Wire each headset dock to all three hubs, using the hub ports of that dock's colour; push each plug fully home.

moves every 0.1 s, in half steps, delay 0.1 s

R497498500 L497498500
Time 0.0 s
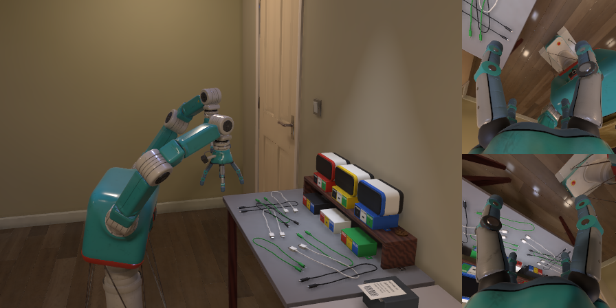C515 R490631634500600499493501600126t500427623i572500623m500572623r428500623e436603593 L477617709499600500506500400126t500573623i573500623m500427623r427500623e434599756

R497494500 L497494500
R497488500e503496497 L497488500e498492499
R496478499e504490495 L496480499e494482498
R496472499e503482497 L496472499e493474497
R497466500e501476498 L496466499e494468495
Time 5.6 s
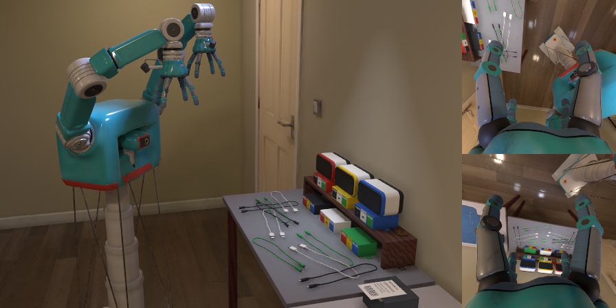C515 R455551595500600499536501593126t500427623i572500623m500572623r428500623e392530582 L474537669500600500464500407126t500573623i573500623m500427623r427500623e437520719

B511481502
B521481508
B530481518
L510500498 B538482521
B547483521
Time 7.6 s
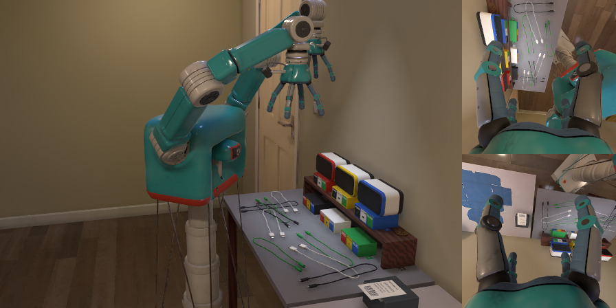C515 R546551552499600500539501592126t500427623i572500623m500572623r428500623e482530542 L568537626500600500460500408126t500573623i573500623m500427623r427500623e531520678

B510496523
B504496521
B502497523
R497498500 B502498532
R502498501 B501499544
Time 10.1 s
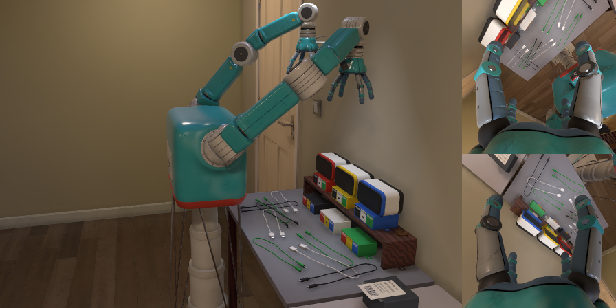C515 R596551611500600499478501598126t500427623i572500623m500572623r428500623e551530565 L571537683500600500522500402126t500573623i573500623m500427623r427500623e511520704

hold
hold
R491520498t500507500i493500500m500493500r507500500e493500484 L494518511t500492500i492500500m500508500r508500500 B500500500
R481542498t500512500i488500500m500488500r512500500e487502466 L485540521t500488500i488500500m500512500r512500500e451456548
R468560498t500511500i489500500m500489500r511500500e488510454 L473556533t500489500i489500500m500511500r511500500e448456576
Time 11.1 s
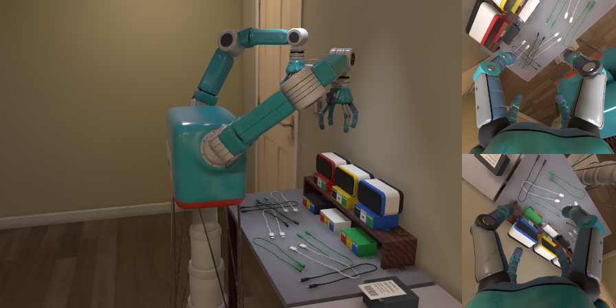C515 R585579609500600499478501597091t500445623i550500623m500550623r450500623e547537548 L561563697500600500522500402091t500555623i549500623m500451623r451500623e498511734

R461590494t500508500i489500500m500489500r511500500 L466586545t500492500i488500500m500512500r512500500e501524588
R462590492t500508500i488500500m500488500r512500500 L466586545t500491500i488500500m500512500r512500500
R461590494t500509500i495500500m500495500r505500500 L467586543t500491500i495500500m500505500r505500500e492522561
R461590494t500508500i495500500m500495500r505500500 L466586545t500492500i495500500m500505500r505500500e496530562
R463590495t500511500i496500500m500496500r504500500 L466584545t500492500i499500500m500501500r501500500
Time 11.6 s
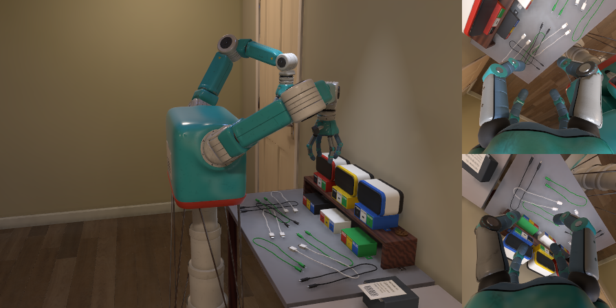C515 R573607608500600499477501597065t500459623i537500624m500537624r463500624e547543541 L551589710500600500522500402063t500541623i536500623m500464623r464500623e497518754

R464590497499502502500t500507499i486500497m500486497r514500497 L466584545t500492498i485500496m500515496r515500496
R465584495t500502500i498500500m500498500r502500500 L466584545t500498500i498500500m500502500r502500500
R468576495500500500500t500506499i493500498m500493498r507500498 L466584545t500494499i493500498m500507498r507500498
R474560497t500502500i504500501m500504501r496500501 L466586545t500498501i505500502m500495502r495500502e502538548
R478544498t500502500 L467584543i504500501m500496501r496500501e505548553
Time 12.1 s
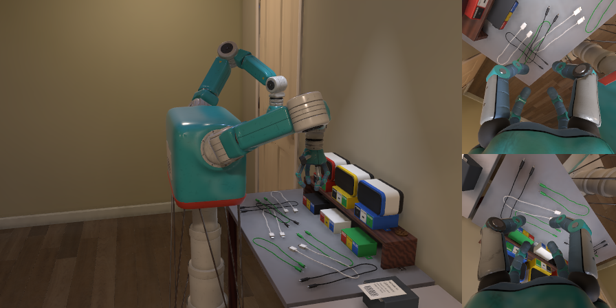C515 R566627607500600499478501598049t500467623i529500622m500529622r471500622e551550540 L543611721500600500522500402049t500534623i529500622m500471622r471500622e496526766

R487524500 L470578543e504550549
L473570537e503548544
L476558529e501544537
R498498499i501500500m500501500r499500500 L481544523e500534526
L489522514
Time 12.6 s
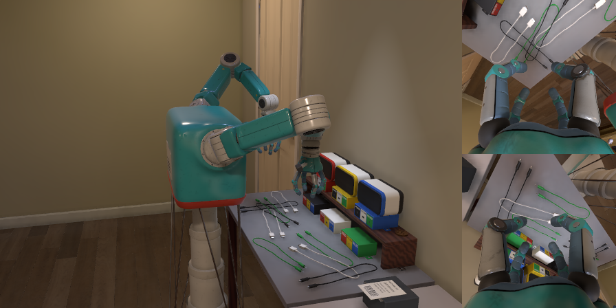C515 R564630607500600499478501597053t500466623i533500623m500533623r467500623e551551540 L537629730500600500522500402054t500534623i533500623m500467623r467500623e496538778

hold
L498498499
hold
hold
hold
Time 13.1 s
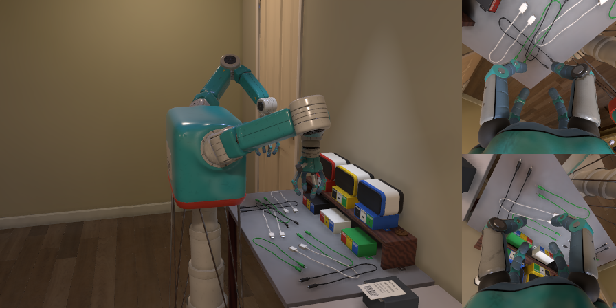C515 R564630607500600499478501597054t500466623i534500623m500534623r466500623e551551540 L537630731500600500522500402054t500534623i533500623m500467623r467500623e496539778

R498496499
L499494502
hold
hold
L498498499
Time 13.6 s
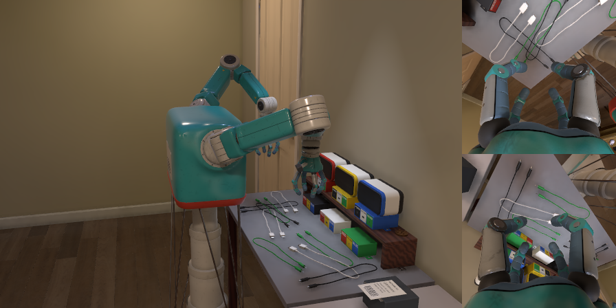C515 R564630607500600499478501597054t500466623i534500623m500534623r466500623e551551540 L537630731500600500522500402054t500534623i533500623m500467623r467500623e496539778

hold
hold
L497498495497500500500
L494500485492496501500
L493500474485492503500
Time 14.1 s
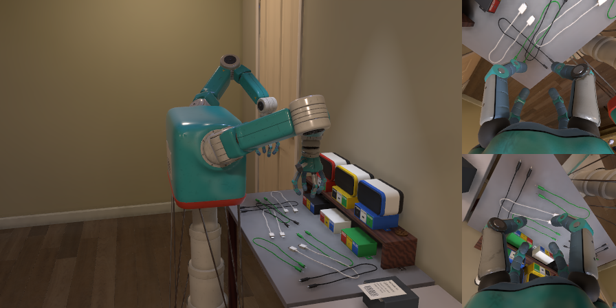C515 R564630607500600499478501598054t500466623i534500623m500534623r466500623e551551540 L536630729500600497523497403054t500534623i533500623m500467623r467500623e496539778

L493500464478488505500e504506501
L495498452472482506500e506506502
L495496442467478506500e506510505
L497492433461472507500e504514508
L501484429457468509500e504516508
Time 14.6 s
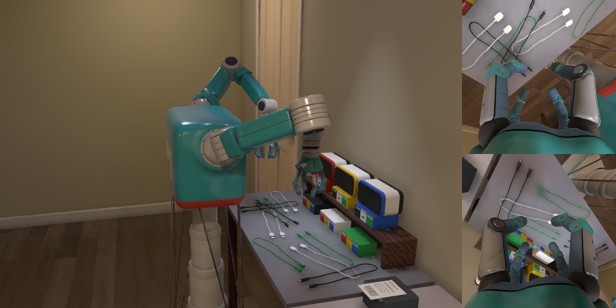C515 R564630606500600499478501598054t500466623i534500623m500534623r466500623e551551540 L535630715497595470541473413054t500534623i533500623m500467623r467500623e497541780

L509476425453462511500e502518510
L519468426450454511500e504520511
L530462432449448512500e503522513
L541456440446444515500e503524513
L553454453446436518500e503526513
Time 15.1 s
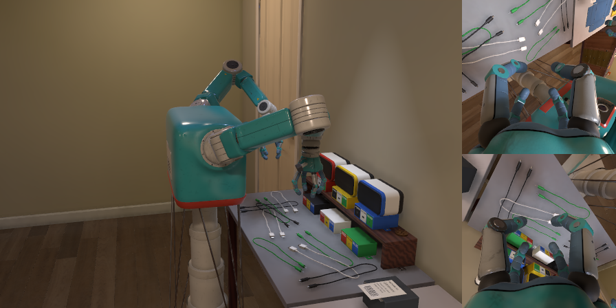C515 R564630606500600499478501598054t500466623i534500623m500534623r466500623e551551540 L542620695510571431575449459054t500534623i533500623m500467623r467500623e498546782

L566456469448430520500e503528515
L576460489451424522500
L582470513453420526500
L582482536456416529500e499530514
L577496555461414532500e500530513
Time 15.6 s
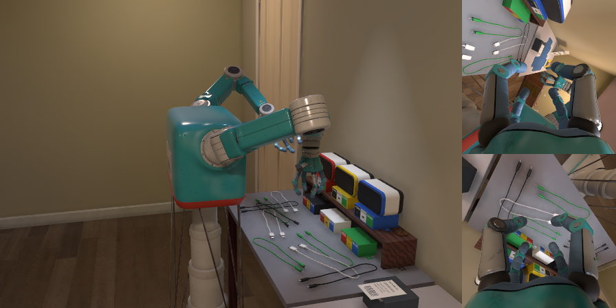C515 R564630606500600499478501598054t500466623i534500623m500534623r466500623e551551540 L564611695552545427585469541054t500534623i533500623m500467623r467500623e499553786

L568508566465414536500e501528511
L554516570468416539500e504526508
L540520568469418542500e505528509
L525522564469422542500e506530508
L509528559469426544500e508528506
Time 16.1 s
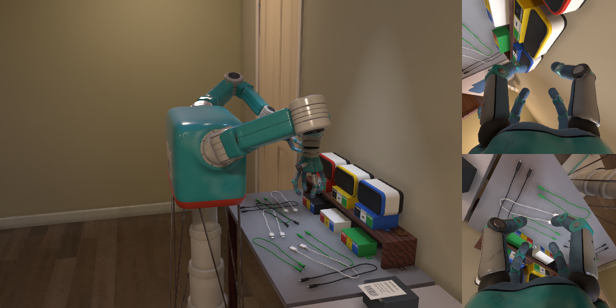C515 R564630606500600499478501598054t500466623i534500623m500534623r466500623e551551540 L579616714577553465532515594054t500534623i533500623m500467623r467500623e499561788

L491532552471430546500e506526505
L475532547475436547500e505524504
L462534541479440548500e503526505
L449532534484446549500e503526505
L441530524485452550500e503524505
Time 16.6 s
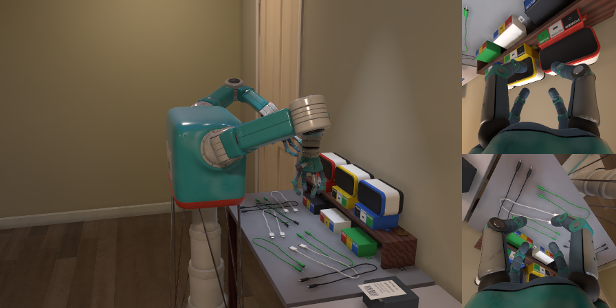C515 R564630606500600499478501598054t500466623i534500623m500534623r466500623e551551540 L569627727556583494459534585054t500534623i533500623m500467623r467500623e500568790

L434524518486456548500e502522504
L430518513491462546500e502522504
L431512508493468543500e500518503
L434504505494472542500e500516503
L436498502495478537500e500518503
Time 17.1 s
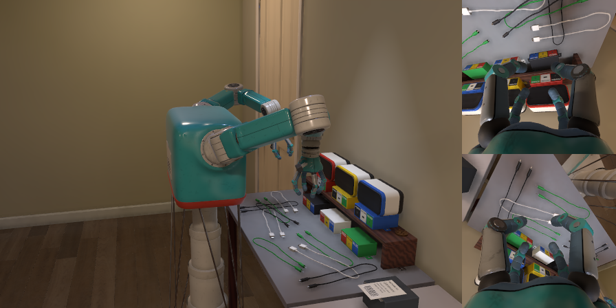C515 R564630606500600499478501598054t500466623i534500623m500534623r466500623e551551540 L552632731522598499426517565054t500534623i533500623m500467623r467500623e500573791

L442496502496482533500e502518501
R497498500 L449496502499486530500e500514503
L458492502498490524500e500512500
L466490501499492520500e500508500
L474492500499494514500e501506498
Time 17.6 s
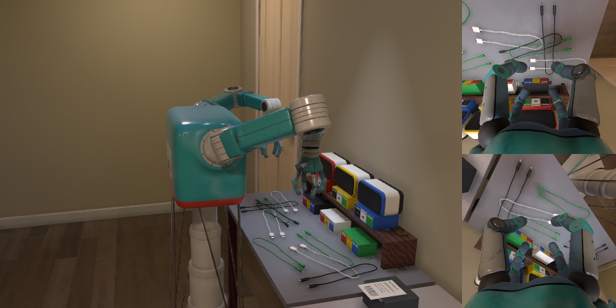C515 R564630607500600499478501598054t500466623i534500623m500534623r466500623e551551540 L539631731496600498416498555054t500534623i533500623m500467623r467500623e500577792

L484494500501496508500
L492496501
hold
hold
hold
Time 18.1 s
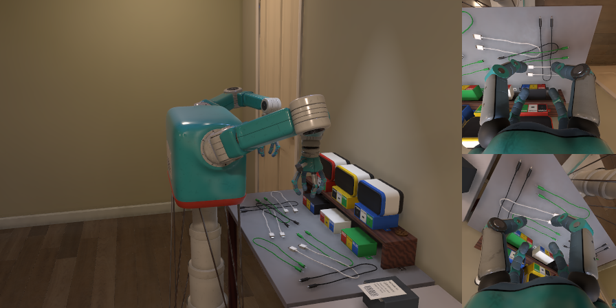C515 R564630607500600499478501598054t500466623i534500623m500534623r466500623e551551540 L537630731492600499416494553054t500534623i533500623m500467623r467500623e500577792

hold
R495498503503500503500
R487502510508500506500
R479504516510500510500e500500503
R473506524514500514500e502500504
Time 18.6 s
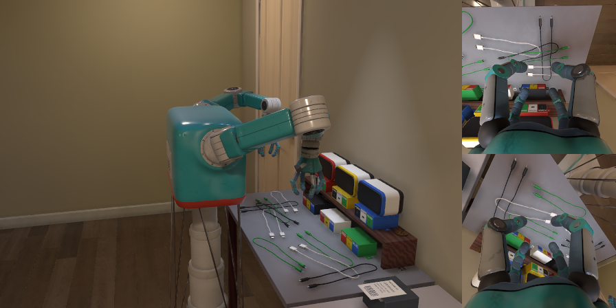C515 R562631609495600504478495597054t500466623i534500623m500534623r466500623e551551540 L537630731492600499416494553054t500534623i533500623m500467623r467500623e500577792

R466504532520500519500e503506500
R461504538526502521500e503510497
R456502544529504524500e504512498
R456496551534506525500e504514498
R458490558538510526500e504514495
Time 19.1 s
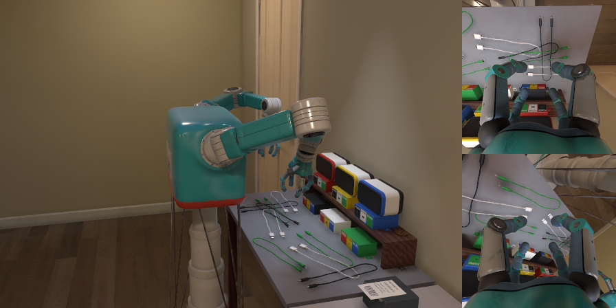C515 R551632621476593528484468593054t500466623i534500623m500534623r466500623e552554540 L537630731492600499416494553054t500534623i533500623m500467623r467500623e500577792

R462484562541516528500e504516495
R473476565543520527500e505518494
R486468568545526524500e505520494
R501464568545534521500e505520494
R522462565543540517500e505520494 L498498499
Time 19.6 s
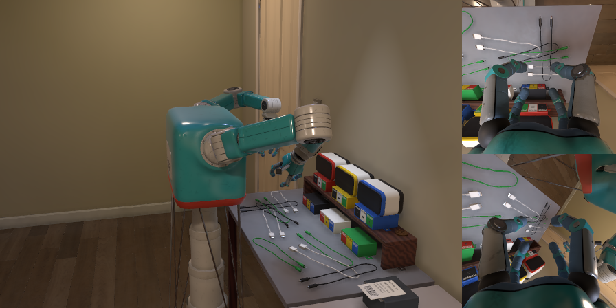C515 R545625640467566568515433573054t500466623i534500623m500534623r466500623e554558539 L537630731492600499416494553054t500534623i533500623m500467623r467500623e500577792

R544460557541546510500e504522495
R565460547537550505500e502520494
R579464536528552500500
R590470522519554495500
R595476507512554492500e504522495
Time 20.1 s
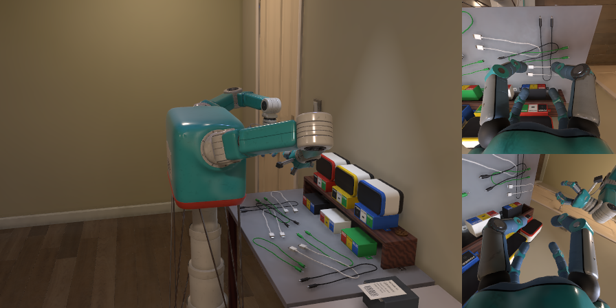C515 R564615652503541591542417536054t500466623i534500623m500534623r466500623e555562538 L537630731492600499416494553054t500534623i533500623m500467623r467500623e500577792

R596484493502554488500e504520495
R590496478492550488500e504520498
R579504469482546490500e506520499
R567514459475542495500e504516498
R550522451466536501500e504516501
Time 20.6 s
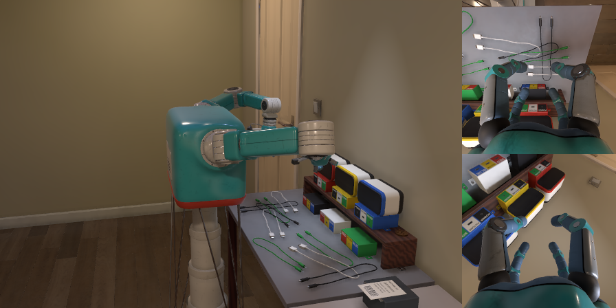C515 R590616644548549572548416525054t500466623i534500623m500534623r466500623e556567537 L537630731492600499416494553054t500534623i533500623m500467623r467500623e500577792

R534528445461530507500e504516501
R517534441457522512500e503514500
R500538440456514516500e501510498
R483536442455508520500e503512497
R471532443456500526500e503514500
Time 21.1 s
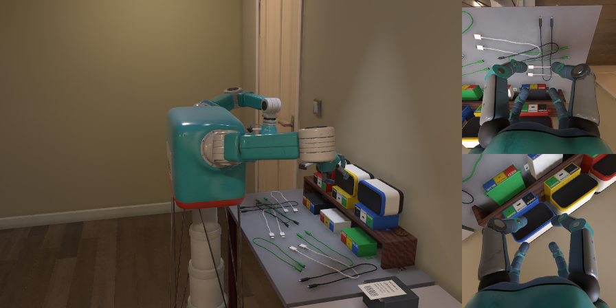C515 R593625630550576542561435544054t500466623i534500623m500534623r466500623e556571537 L537630731492600499416494553054t500534623i533500623m500467623r467500623e500577792

R460528447458494530500e503512497
R452522451462490531500e503510503
R446514456465484531500e503510500
R445508460469482532500e503510500
R447502464473480530500e503508503
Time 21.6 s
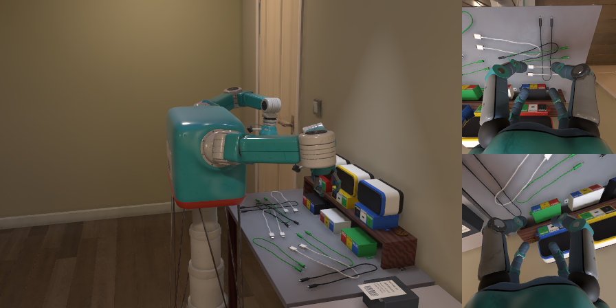C515 R579632616522596515568473569054t500466623i534500623m500534623r466500623e557574536 L537630731492600499416494553054t500534623i533500623m500467623r467500623e500577792

R450498467479480529500e500508497
R454494471483482527500e500510497
R461492476487482523500e500506500
R465490482489484520500e502504501
R473490486491488514500e502504501
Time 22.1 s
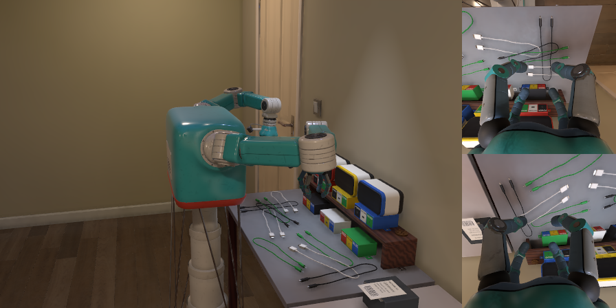C515 R567631608498600502558500582054t500466623i534500623m500534623r466500623e557575536 L537630731492600499416494553054t500534623i533500623m500467623r467500623e500577792

R480492489494490511500
R488494493497494507500
hold
R497498500
R497498500500500500500
hold
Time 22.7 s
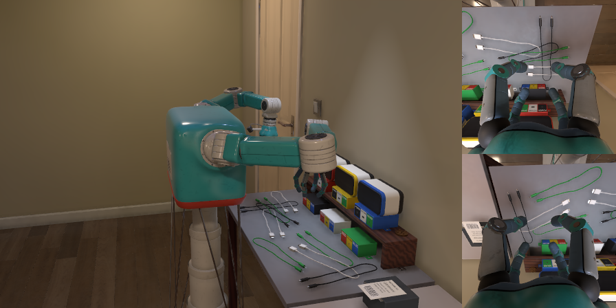C515 R564630607492600498553506584054t500466623i534500623m500534623r466500623e557576536 L537630731492600499416494553054t500534623i533500623m500467623r467500623e500577792

R498498499 Lt500501500i502500500m500498500r498500500
R503508490501498496500 L507512501497510500500t500503500i504500500m500496500r496500500
R510520475503496493500 L521532499496522499500i503500500m500497500r497500500
R519534461504492488500 L533550498495538496500
R524544452506490479500 L540560499494550495500
R523546449506488477500 L538562500494558495500
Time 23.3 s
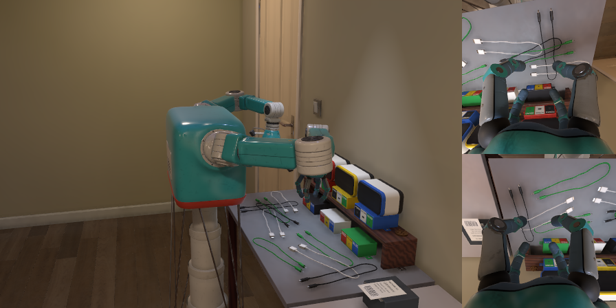C515 R568636601499600501550500587054t500466623i534500623m500534623r466500623e550577529 L542638731493600497429497570059t500537623i536500623m500464623r464500623e503584791

R522544451506488479500 L536558501494560495500
R520538460504492485500 L536552501495562493500
R515528469502496491500 L536550501494562492500
R509516479501498496500 L533550501494562492500
R502504491500500497500 L532550502495562493500
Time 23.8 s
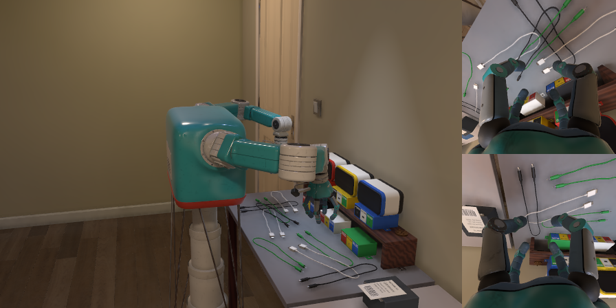C515 R574647590513599505542490590054t500466623i534500623m500534623r466500623e540578521 L553654731496600494478505597060t500537623i536500623m500464623r464500623e507593788

R498498499 L533550501496562492500
L534552499495562491500e516520487
L536556501495562491500e514526486
L538558500496560489500e519530480
L540564502498554490500e519536477
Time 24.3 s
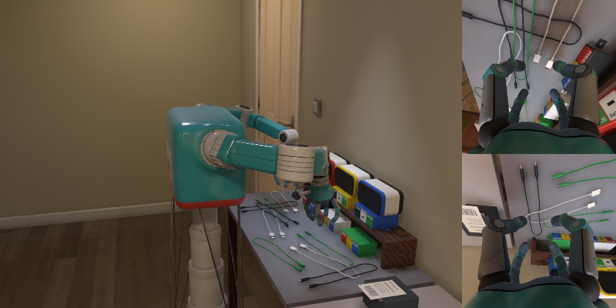C515 R574647589514599505542490590054t500466623i534500623m500534623r466500623e540578521 L563670731499600491535509593060t500537623i536500623m500464623r464500623e512601784

L538568500498546493500
L528562500499530494500
L516550500
L506530499
L500510500500500500500
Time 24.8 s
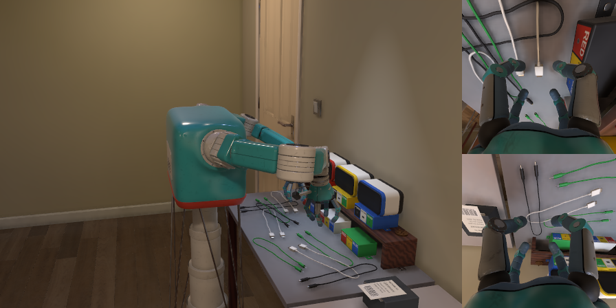C515 R574647589514599505542490590054t500466623i534500623m500534623r466500623e540578521 L571686731501599489560508579060t500537623i536500623m500464623r464500623e515610778

hold
hold
L497508497501494498500t500498500i498500500m500502500r502500500
L495520496504490498500t500495500i495500500m500505500r505500500
L495526496t500495500
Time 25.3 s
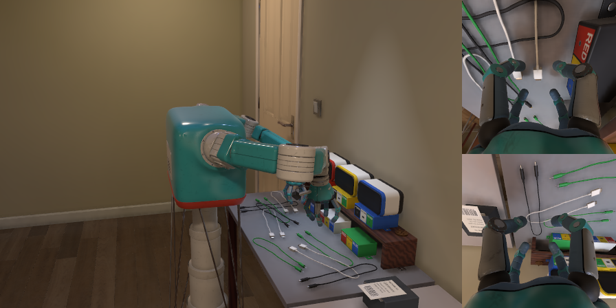C515 R574647589514599505542490590054t500466623i534500623m500534623r466500623e540578521 L570688731502599490558507581058t500536623i536500623m500464623r464500623e515611777

L498524499t500495500i495500500m500505500r505500500
L498524499t500495500i495500500m500505500r505500500
L498522499t500495498i493500498m500507498r507500498
L498512499t500484494i478500491m500523491r523500491
Lt500495499i493500498m500507498r507500498
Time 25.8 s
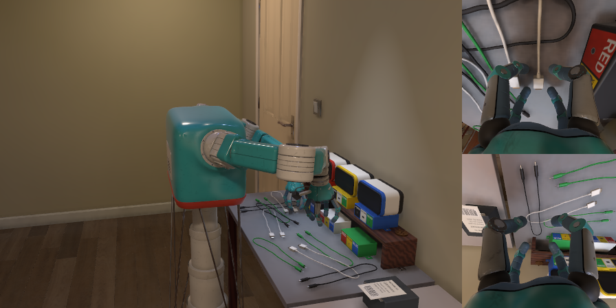C515 R574647589514599505542490590054t500466623i534500623m500534623r466500623e540578521 L570695730502600491557506582041t500527622i527500622m500473622r473500622e515615776

L499498502t500489496i485500494m500515494r515500494
Lt500508504i511500505m500489505r489500505
Lt500508503
hold
Lm500490503
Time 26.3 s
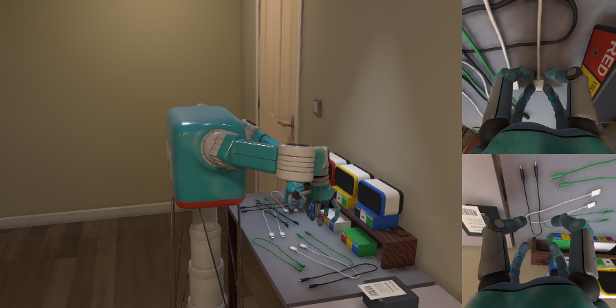C515 R574647589514599505542490590054t500466623i534500623m500534623r466500623e540578521 L570695731502600491557506582036t500527623i526500623m500478622r475500623e515615776

L498502499m500492502
L498504499m500496501
L498504499m500499500
L498504499m500501500
L500504500
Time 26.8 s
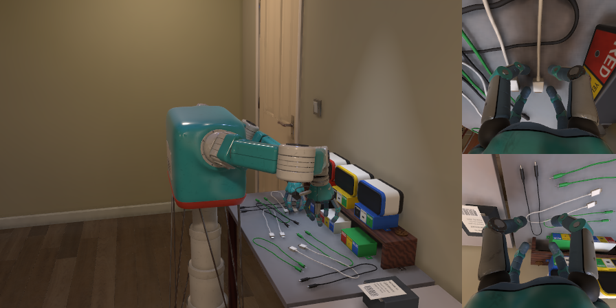C515 R574647589514599505542490590054t500466623i534500623m500534623r466500623e540578521 L570697731502600491557506582043t500528623i528500623m500471624r473500623e515615775

L500506500
L500498500
hold
hold
hold
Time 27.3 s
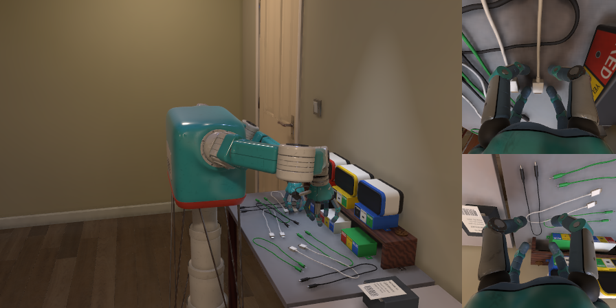C515 R574647589514599505542490590054t500466623i534500623m500534623r466500623e540578521 L570697731502600491557506582042t500528623i528500623m500472624r473500623e516615775

L497498500
hold
Lt500496500i496500500m500505500r505500500
Lt500495500i495500500m500506500r506500500
L497498500503500500500t500495500i495500500m500506500
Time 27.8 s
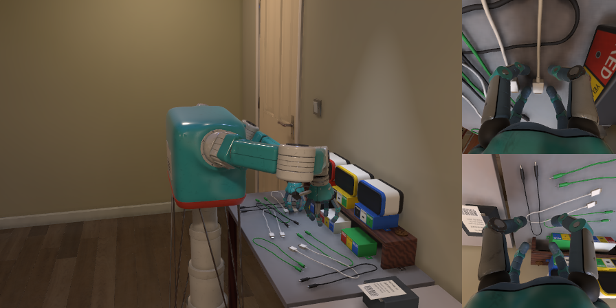C515 R574647589514599505542490590054t500466623i534500623m500534623r466500623e540578521 L570697731502600491557506582039t500526623i526500623m500474624r475500624e515615775

Lt500495500i495500500m500506500r506500500
L498498499500500500500t500495500i495500500m500506500r506500500
L500500500t500495500i495500500m500502499r504500499
L500502500t500495500i495500500r501500499
Lt500495500i495500500r500500499
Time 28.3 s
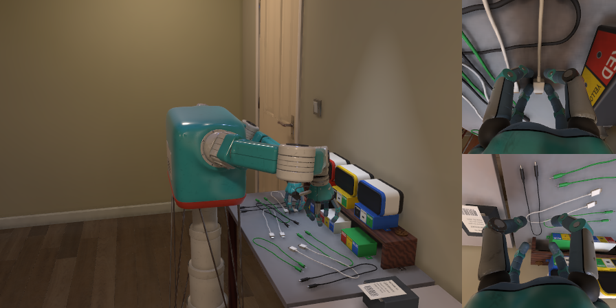C515 R574647589514599505542490590054t500466623i534500623m500534623r466500623e540578521 L570697731502600492557506582026t500518623i519500623m500478624r480500624e516616775

L498502499t500495500i495500500
Lt500495500i495500500m500501500
Lt500495500i495500500
Lt500495500i495500500
Lt500499500i495500500
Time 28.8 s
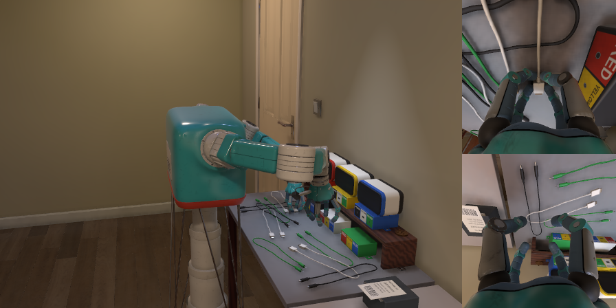C515 R574647589514599505542490590054t500466623i534500623m500534623r466500623e540578521 L570697731502600492557505582020t500511623i512500623m500478624r479500623e516616775

Lt500493496i489500494m500513495r512500495
Lt500480486i472500479m500531482r531500482
Lt500470475i461500461m500543465r542500465
L498498499t500469473i460500457m500543461r543500461
Lt500471474i462500459r542500461
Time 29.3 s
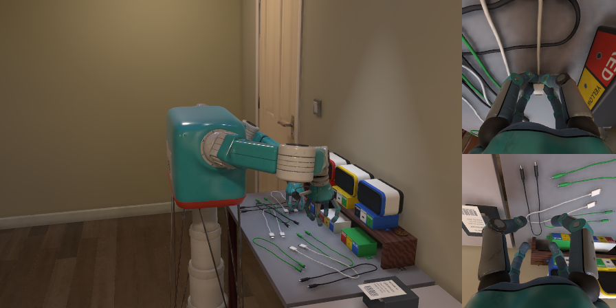C515 R574647589514599505542490590054t500466623i534500623m500534623r466500623e540578521 L570697731502600492557506582013t500507621i507500621m500481623r482500622e516616775

Lt500472475i464500461
hold
hold
L498494499
L498486499
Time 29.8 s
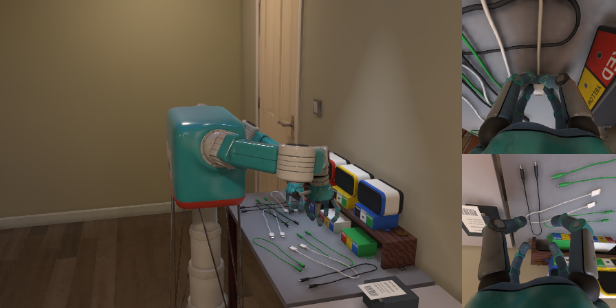C515 R574647589514599505542490590054t500466623i534500623m500534623r466500623e540578521 L570697731502600492557506582012t500506621i507500621m500481623r482500623e515616775

L500470500
L499462502
L499472502
L498488499
hold
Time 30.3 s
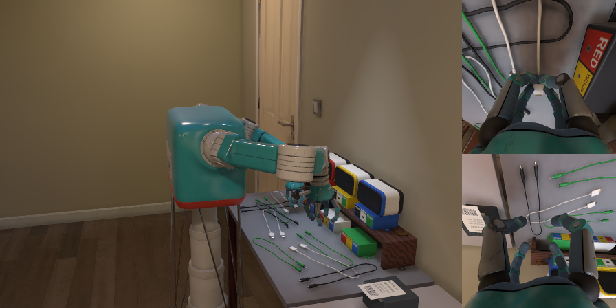C515 R574647589514599505542490590054t500466623i534500623m500534623r466500623e540578521 L570691731502600492557506582012t500506621i507500621m500481623r482500623e515612777

hold
L495476491500490500500
L491454480500478500500
L497458459503460500500
L504476441503448500500
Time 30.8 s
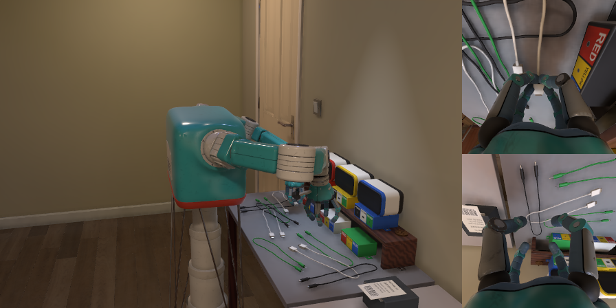C515 R574647589514599505542490590054t500466623i534500623m500534623r466500623e540578521 L569686728503600493547505588012t500506621i507500621m500481623r482500623e516611777

L511488436503442500500
L510494441503440497500
L509496445501440496500
L509496448500442497500
L509498451500442497500
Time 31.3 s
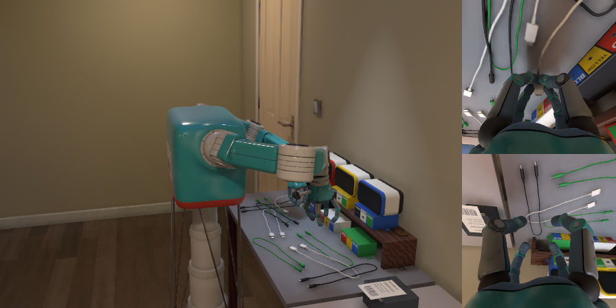C515 R574647589514599505542490590054t500466623i534500623m500534623r466500623e540578521 L572683712507600497494504600012t500506621i507500621m500481623r482500623e523616767

L509498451501440496500
L509498451499440494500
L508496449499440494500e520514457
L509496448498440496500
L511498445498442493500
